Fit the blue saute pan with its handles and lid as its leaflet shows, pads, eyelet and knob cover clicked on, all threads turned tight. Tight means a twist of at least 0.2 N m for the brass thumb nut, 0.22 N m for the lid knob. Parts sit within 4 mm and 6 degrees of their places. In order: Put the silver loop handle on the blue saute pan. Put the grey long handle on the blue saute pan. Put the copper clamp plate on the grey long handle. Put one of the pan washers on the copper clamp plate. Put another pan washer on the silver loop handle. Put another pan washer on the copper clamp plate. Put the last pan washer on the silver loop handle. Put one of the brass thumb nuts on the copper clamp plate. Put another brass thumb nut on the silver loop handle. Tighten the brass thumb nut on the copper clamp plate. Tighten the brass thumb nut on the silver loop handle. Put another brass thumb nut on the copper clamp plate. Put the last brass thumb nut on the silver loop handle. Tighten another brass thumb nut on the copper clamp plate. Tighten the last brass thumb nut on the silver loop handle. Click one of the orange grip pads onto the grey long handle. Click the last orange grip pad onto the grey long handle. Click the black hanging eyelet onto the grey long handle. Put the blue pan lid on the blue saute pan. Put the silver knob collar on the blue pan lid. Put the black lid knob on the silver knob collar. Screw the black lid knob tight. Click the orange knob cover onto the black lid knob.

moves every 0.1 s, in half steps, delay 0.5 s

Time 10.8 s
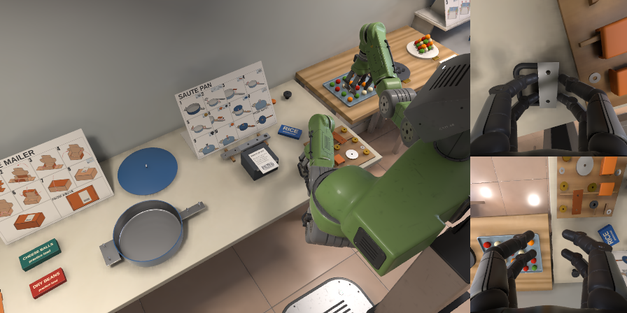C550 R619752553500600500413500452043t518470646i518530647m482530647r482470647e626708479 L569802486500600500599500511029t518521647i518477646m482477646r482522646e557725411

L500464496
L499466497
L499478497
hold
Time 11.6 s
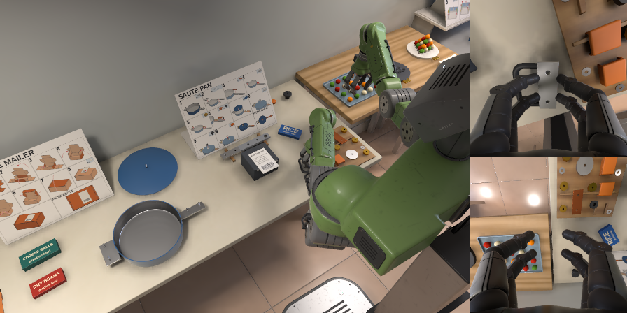C550 R619752553500600500413500452043t518470646i518530647m482530647r482470647e627708479 L569794486500600500599500511026t518519646i518478646m482478646r482520646e557722410

R470504434 L464444478500494500500
R471506433 L458450477500492500500
R464510423 L447458472500492500500
R453512407 L432466466497490501500
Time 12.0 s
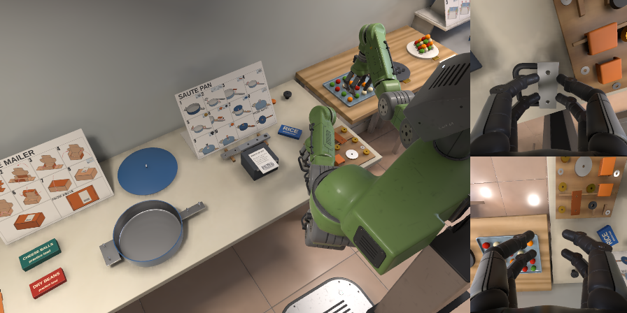C550 R618753551500600500413500451043t518470646i518530647m482530647r482470647e626710478 L568790486500600500599500512026t518519646i518478646m482478646r482520646e557722409

R444514394 L416474459497490501500
R435514389 L405482454500490500500
R425516386 L398492449500490500500
R419516390 L398496449499492502500
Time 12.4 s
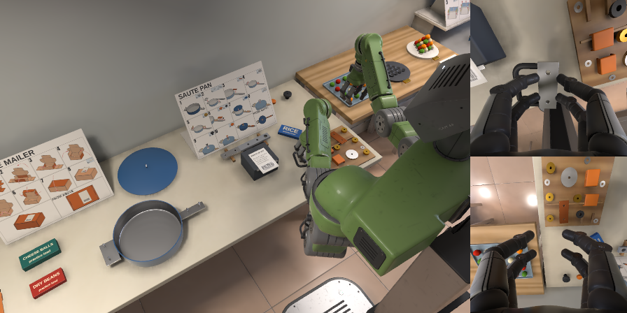C550 R611754538500600501412500452043t518470646i518530647m482530647r482470647e624720468 L561778482500600501598499517026t518519646i518478646m482478646r482520646e554719405

R412518398 L397498451499492502500
R407518404 L397498451499490502500
R404520405 L397500451497490501500
R411520400 L399500451497492501500e469510480
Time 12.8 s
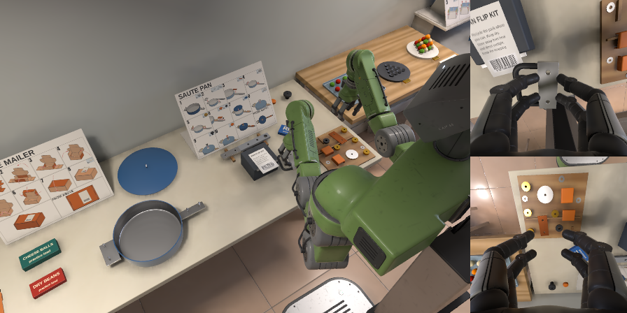C550 R599757517500600501413501452043t518470646i518530647m482530647r482470647e620723450 L543774474501600501597499524026t518519646i518478646m482478646r482520646e547719398

R432520391 L400498450499492502500e469510482
R468522379 L402498450500490500500e469502482
R505520373 L402496450499490502500
R539522375 L402498450499492502500
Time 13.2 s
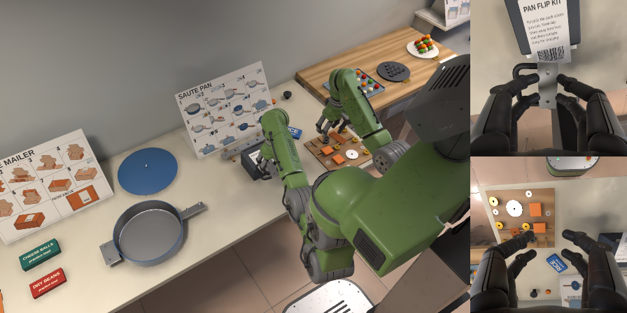C550 R581761497500600501413501452043t518470646i518530647m482530647r482470647e616726435 L521774464500600501595499531026t518519646i518478646m482478646r482520646e540720390

R561520387e581500409 L402498450499492502500e479500497
R568518399 L401500452499490502500e461496494
R563514416 L400500454501490503500e459492495
R551514439 L403506453499490502500e458490497
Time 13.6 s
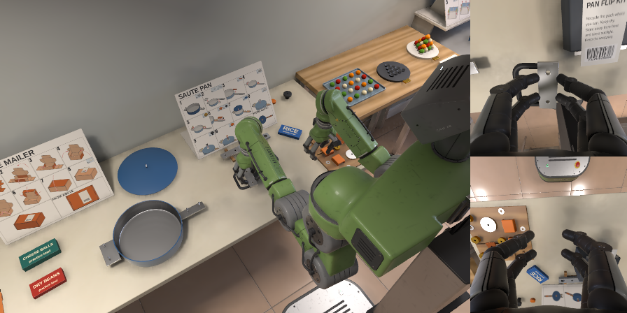C550 R569766474500600501413501452043t518470646i518530647m482530647r482470647e616731422 L500774454501600501593499537026t518519646i518478646m482478646r482520646e534721385

R533508460 L412510457499492502500e460490498
R517504481 L433514468501494503500
L459516480501494503500
R503500497 L482508490
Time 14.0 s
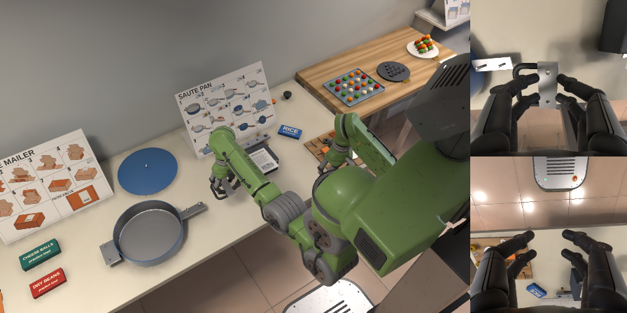C550 R581769451499600501413500451043t518470646i518530647m482530647r482470647e632733403 L478774444501600500590499543026t518519646i518478646m482478646r482520646e526720383

R503500497
hold
hold
L503498499
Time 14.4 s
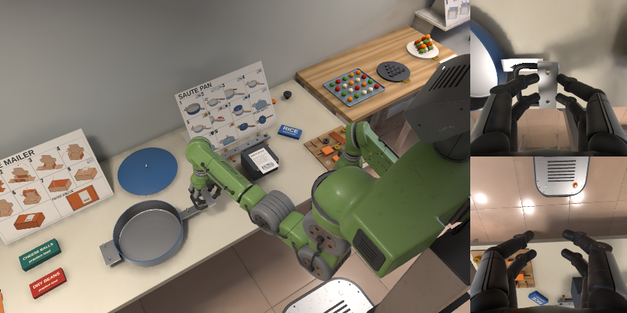C550 R586771444500600500413500451043t518470646i518530647m482530647r482470647e640734395 L462777436500600501588499548026t518519646i518478646m482478646r482520646e517718383

hold
R501500503 L504500502
R501502503
hold
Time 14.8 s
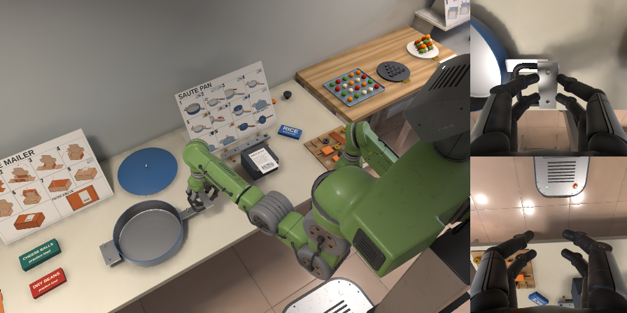C550 R586771444500600500413500452043t518470646i518530647m482530647r482470647e640734395 L460778436500600501587500549026t518519646i518478646m482478646r482520646e516719382

hold
hold
B500502500
B500509500
B501518500
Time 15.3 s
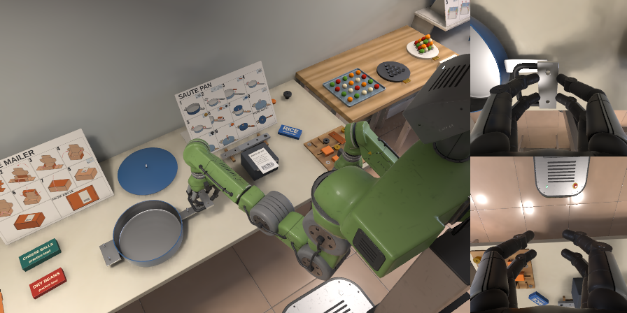C550 R586771445500600500413500452043t518470646i518530647m482530647r482470647e640734395 L461778436500600501587500549026t518519646i518478646m482478646r482520646e517719382

B501527500
L493502495501500498500 B501534500
B501542500
L498498495 B502549500
B502554500
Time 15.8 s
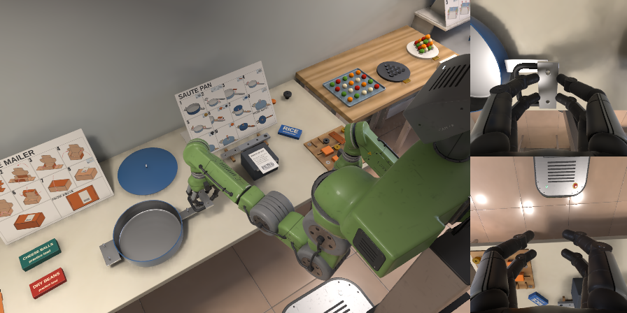C550 R586771444500600500413500452043t518470646i518530647m482530647r482470647e639734394 L460778436499600501587500549026t518519646i518478646m482478646r482520646e515719382

B502558500
B502561499
B502563499
B502564500
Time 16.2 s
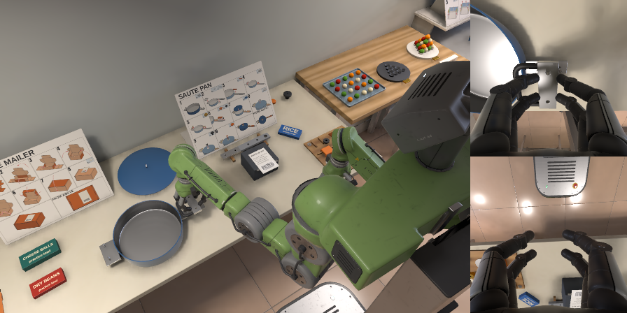C550 R573771438500600500413500451043t518470646i518530647m482530647r482470647e626734388 L448778430500600501587500549026t518519646i518478646m482478646r482520646e503719376

B502563500
B502561500
B502557500
B502553500
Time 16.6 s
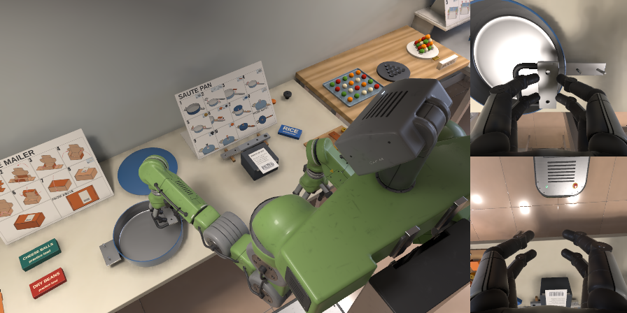C550 R552771427500600500412500452043t518470646i518530647m482530647r482470647e605734377 L426778419500600501587500549026t518519646i518478646m482478646r482520646e482719365

B502547500
B501540500
B501533500
B501525499
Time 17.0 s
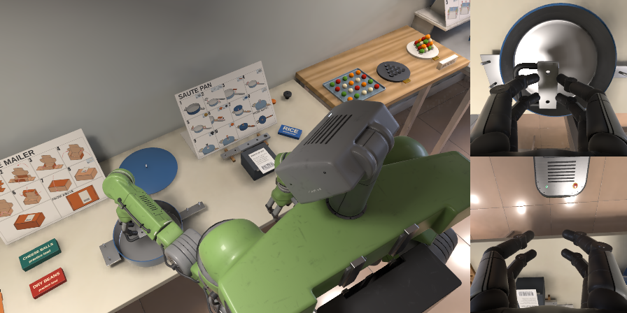C550 R528771414500600500412500452043t518470646i518530647m482530647r482470647e582734365 L402778406500600501587499549026t518519646i518478646m482478646r482520646e458719353

B501516499
hold
hold
hold
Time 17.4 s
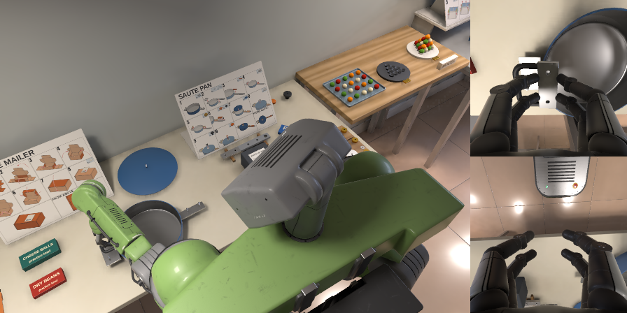C550 R509771405500600500412500452043t518470646i518530647m482530647r482470647e564734356 L384778397500600501587499549026t518519646i518478646m482478646r482520646e440719343

hold
hold
L497500497
hold
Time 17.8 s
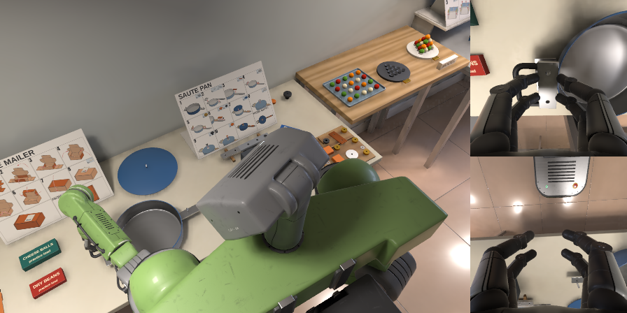C550 R503771402500600500412500452043t518470646i518530647m482530647r482470647e557734352 L377778394500600501587499549026t518519646i518478646m482478646r482520646e433719340

hold
hold
hold
L492510492
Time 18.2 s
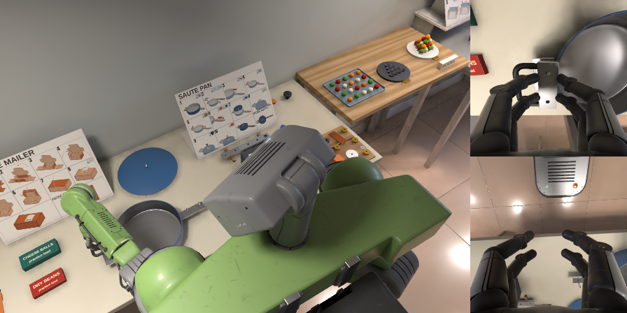C550 R504771402500600500412500452043t518470646i518530647m482530647r482470647e557734353 L378778395500600501587500549026t518519646i518478646m482478646r482520646e434719340

L482522486
L486520487
L495510496
hold
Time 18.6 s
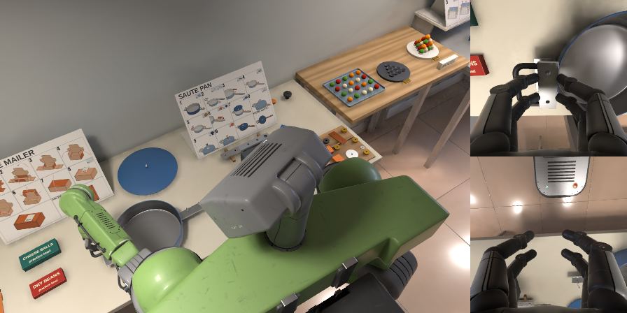C550 R503771402500600500412500452043t518470646i518530647m482530647r482470647e557734353 L378778394500600501587499549026t518519646i518478646m482478646r482520646e433719340

L503498499
hold
L503498499
L503498499
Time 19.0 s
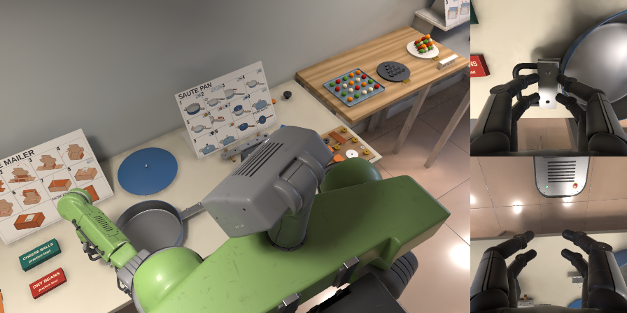C550 R504771402500600500412500452043t518470646i518530647m482530647r482470647e557734353 L375781393500600501587499549026t518519646i518478646m482478646r482520646e432720340

hold
L501500498
L501508494496498500500
L500516491493496501500
